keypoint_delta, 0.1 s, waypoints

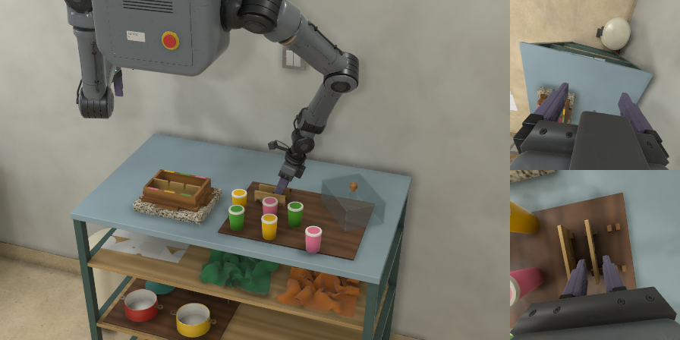R 87 1242 2040, -32 94 11, 33 0 94, 30. L -502 1010 2267, 1 100 0, 29 -1 96, 94. Base. Camera 1288, 0 50 87, 100 0 0

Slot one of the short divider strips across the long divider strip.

R501502499508499529488500472 L500500500502500499502501500 B500500500
